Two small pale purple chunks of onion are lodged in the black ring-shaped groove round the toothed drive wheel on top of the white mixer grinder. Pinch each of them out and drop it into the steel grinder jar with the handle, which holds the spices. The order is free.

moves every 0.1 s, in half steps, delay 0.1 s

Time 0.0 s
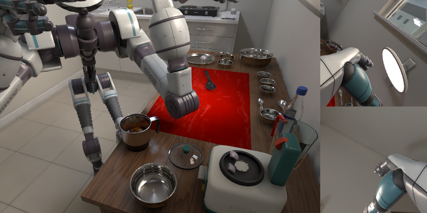C533 R454511360598496482483511402119t521486652i530630654m506630655e345603366 L560519454579523444442500418119t521513652i530370654m506370654e522616436

hold
Ri499500500m500498500
Ri497500500m500476498
Ri494500500m501446482
Ri493500499m502433454
Rm502451448
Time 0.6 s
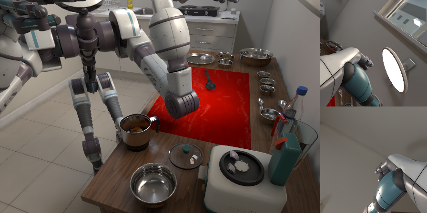C533 R454511360598496482483511402102t521486652i526629653m506589645e345603366 L560519454580523444442500418119t521513652i530370654m506370654e522616436

Rm502478462
hold
Rm501498492 L500500500
Ri499499500m500500495
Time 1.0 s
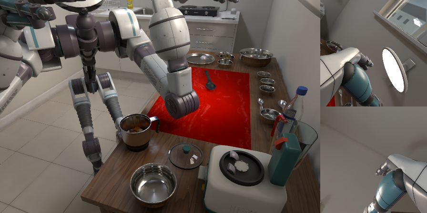C533 R454511360598496482483511402083t521486652i522625654m508554598e345603366 L560519454580523444442500418119t521513652i530370654m506370654e522616436

R508508500501500504500t500503501i499496500
R522522499500500508500t500507501i500493500
R541540498502500516500t500510501i500493499m500500499
R555554499502498526500t500511501i500493499
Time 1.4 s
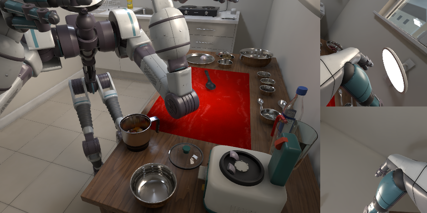C533 R457514359598500482482510402074t522491653i521617656m508554594e346603366 L560519454580523444443500418119t521513652i530370654m506370654e522616436

R566562501504498532500t500510500i500493499e528474489
R574568499503498538500t500510500i500492500
R578572498503498540500t500511500i500490496
R580576499504498542500t500510499i501489491
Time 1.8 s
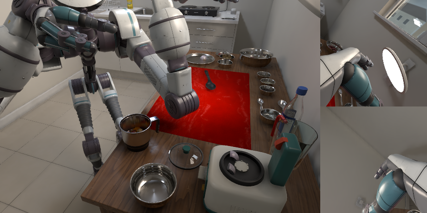C533 R471528359596523483481508402056t522504653i522608655m508554593e352599364 L560519454580523444443500418119t521513652i530370654m506370654e522616436

R582576499503498540500t500510493i502490485e559468490
R582574499503498540500t501510486i502491484e562466491
R580574499503498540500t502510483i502491490e564468493
R580574499504498542500t502506487i501496496
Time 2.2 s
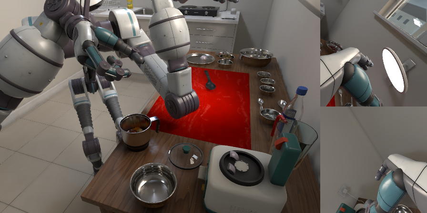C533 R488545359586550485481505402034t523519644i524593637m508554593e364594362 L560519454580523444443500418119t521513652i530370654m506370654e521616436

R582576499504498542500t501506492i501497499
R584576498503498540500t500505497i500497500
R584578498503498540500e582472507
R584576498503498540500e585468511
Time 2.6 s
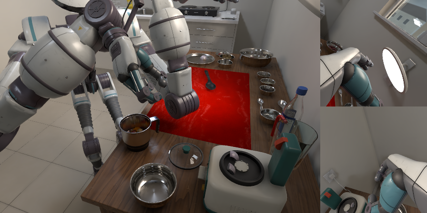C533 R504562359568573488481501402025t524526633i525588635m508554593e380588362 L560519454580523444443500418119t521513652i530370654m506370654e522616436

R584574498502498541500t500501500e590470516
R585578502502498541500i500499499e584452515
R587578502503498538500t501502499i501497499m500500498e575418513
R586576500503498538500t500502500i500501500m500501500e574396517
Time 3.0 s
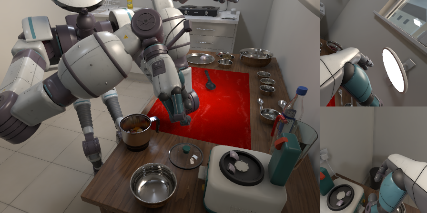C533 R520579359543590490483498402022t524528633i525586635m508554593e398581364 L560519454580523444443500418119t521513652i530370654m506370654e522616436

R586576498503498538500i500501500m500500501e585394529
R586576498503498538500m500500501e603422545
R580570497503500530500e600468550
R570560500500500518500e579492545
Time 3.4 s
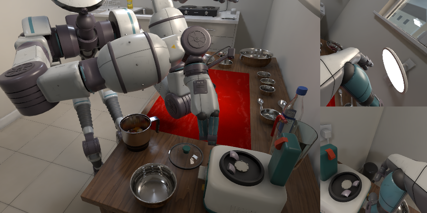C533 R536596359517598493485496401021t524529634i525587635m508554593e416562370 L560519454580523444443500418119t521513652i530370654m506370654e522616436

R551548500500500508500e553488533
R537532499e532486521
R523518501e515494511
hold
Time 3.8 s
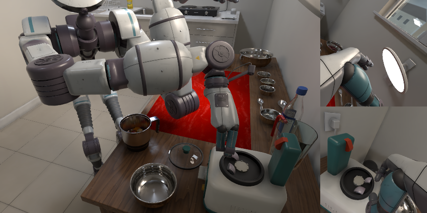C533 R546605358510599493485495401021t524530634i525587635m508554593e429559378 L560519454580523444443500418119t521513652i530370654m506370654e522616436

hold
hold
R502502500
R512508499
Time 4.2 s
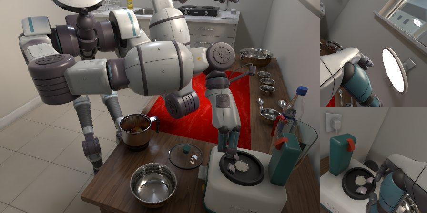C533 R547605359511599493485495401021t524530634i525587635m508554593e430559379 L560519454580523444443500418119t521513652i530370654m506370654e522616436

R520516499
R525522500
R522524499
R516524500
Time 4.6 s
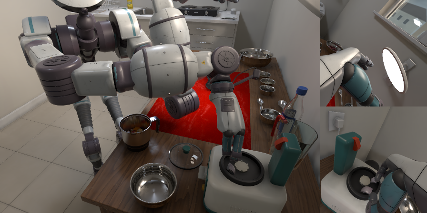C533 R551608358511599493485495401021t524530634i525587635m508554593e433561381 L560519454580523444443500418119t521513652i530370654m506370654e522616436

R508524500
R502520500
R500514500
R500508500
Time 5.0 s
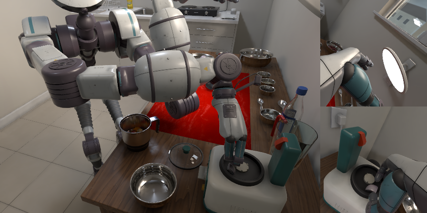C533 R552613358511599493485495401021t524530634i525587635m508554593e435564382 L560519454580523444443500418119t521513652i530370654m506370654e522616436

R500506500
R500504500
hold
hold
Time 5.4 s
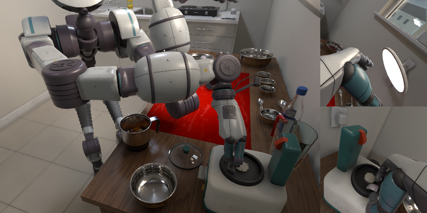C533 R552614358511599493485495401020t524530633i525587635m508554593e435565382 L560519454580523444443500418119t521513652i530370654m506370654e522616436

R500502498502500500500t500503500i500497500
R500502498506500499500t500505500i500495500
R500504498508500498500
R500504500508500498500i500495500
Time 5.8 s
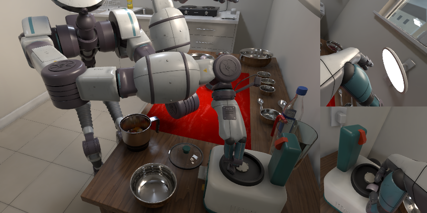C533 R552614358512599496485498401016t524533633i526583635m508554593e435565382 L560519454580523444442500418119t521513652i530370654m506370654e522616436

R500502500506500499500i500495500
R500502498504500499500t500501500
Rt500502500i500495500
Rt500503500i500495500
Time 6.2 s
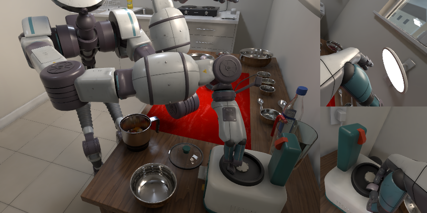C533 R552614358513599500485502401011t524535633i526578635m508554593e434566381 L560519454580523444442500418119t521513652i530370654m506370654e522616436

Rt500503500
Rt500500501i500501500
Rt501500500i500498499m500500499
Rt501502499i501496498m500499496
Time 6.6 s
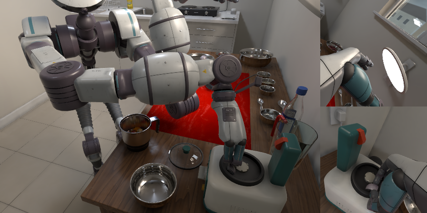C533 R552614358513599500485502401008t524537633i526576636m508554593e434566381 L560519454580523444442500418119t521513652i530370654m506370654e522616436

hold
R502496501t500503499i501496499m500500496
R502486501m500500496e500486502
R500476502m500500496e502480501
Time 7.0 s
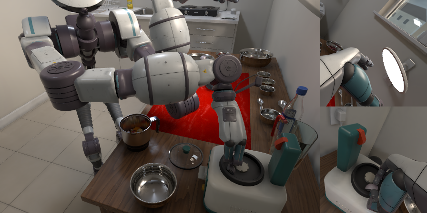C533 R553614358513599500485502401006t525538632i527574635m509554588e434566381 L560519454580523444442500418119t521513652i530370654m506370654e522616436

R498468500t500503500i500496499m500500496e500476500
R498458500e498462500
R494448501502498500500m500500497e489450496
R473450515502492493500t500503500i501497499m500501497e457458473
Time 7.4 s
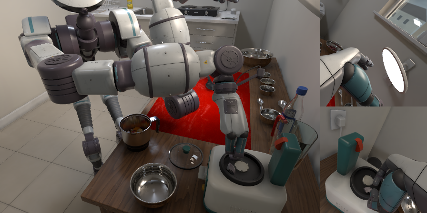C533 R552606359513599500485502401002t525540632i527571635m509554584e434560381 L560519454580523444442500418119t521513652i530370654m506370654e522616436

R447458529503484487500e420482449
R425472538506478480500t499502501i500498501m500500511e385504433
R414488545509474477500t500504501i500497501e366520431
R409502550509470475500t500504500i500497501e364542438
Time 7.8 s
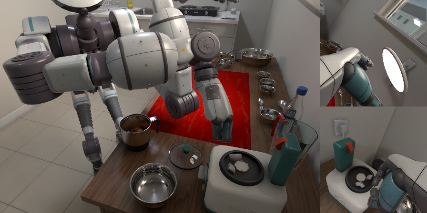C533 R542599365523597504497504400000t524543633i528569635m509554587e420555373 L560519454579523444442500418119t521513652i530370654m506370654e522616436

R409506550509470475500t500505500i500497500e364562448
R407510551509470475500t500505500e365568458
R409512549510470475500e361562467
R409512549510470475500t500504500
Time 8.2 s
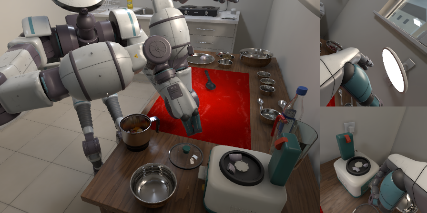C533 R524600376538592514519507402000t524548633i528566636m509554593e392565362 L560519454579523444442500418119t521513652i530370654m506370654e521616436

R411512550509470475500t500501499i500498499m500500499
R411514550509470475500t500501499i501497499m500500496e359558497
R411516550509470475500e360556507
R411520548509468475500m500500496e360556517
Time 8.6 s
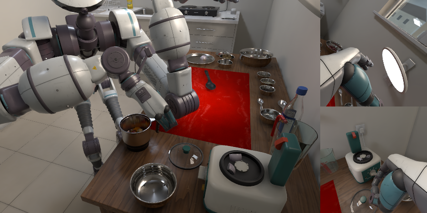C533 R506602387549583527540507408000t524549633i528565636m509554591e365577359 L560519454579523444442500418119t521513652i530370654m506370654e521616436

R413522550508468473500m500500496e358556526
R413528548510470473500i500498499e358552536
R415532547509472475500
R422536543508478482500m500500499
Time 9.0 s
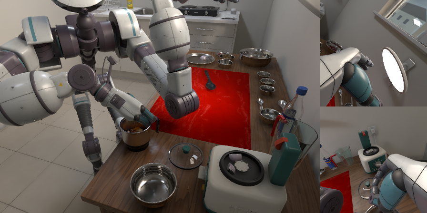C533 R489606397555572542559502419000t524548633i528565636m509554586e337587363 L560519454579523444442500418119t521513652i530370654m506370654e521616436

R436536540505486488500
R452532530
R466524520
R482514510
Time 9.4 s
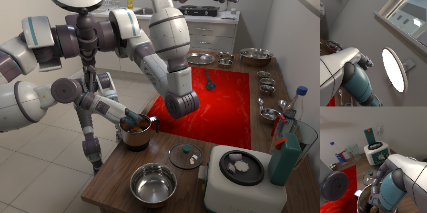C533 R476612405557567548565500424000t524548633i528565636m509554586e318594371 L560519454579523444442500418119t521513652i530370654m506370654e522616436

R493506506500498500500
hold
hold
R507480494499504504500e516480488
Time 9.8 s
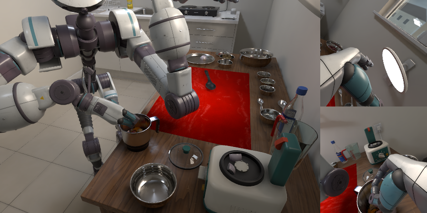C533 R475614406556567549565500424000t524548633i528565636m509554586e315595372 L560519454580523444442500418119t521513652i530370654m506370654e521616436

R516458488498510509500t500497500i499504500m500500502e536470477
R531438476497516513500t500488501i498514500m500499504e562454465
R544436467496520519500t500483500i498516500m500498505
R563442452493526524500t500485500i498517500m500499504
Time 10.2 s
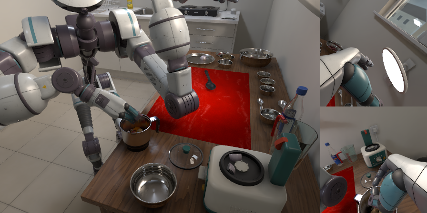C533 R479605402555571543559503419001t524542634i527573635m509554588e321590368 L560519454580523444443500418119t521513652i530370654m506370654e522616436

R578456438492528527500t500491500m500501504e634438458
R589470432492530529500t500496500e640438465
R591480427492532529500e644438476
R592488429492532527500e638442485
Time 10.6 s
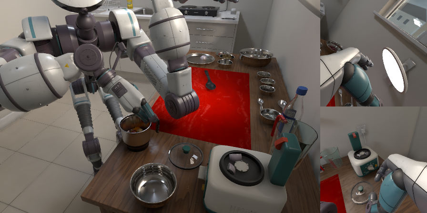C533 R494597389548582530541509409020t524530634i525586635m509554593e346578360 L560519454580523444443500418119t521513652i530370654m506370654e522616436

R591492427490532527500e639444496
R591496427490530527500e637446504
R593498426490530527500e639448514
R593502426492532529500e641454524
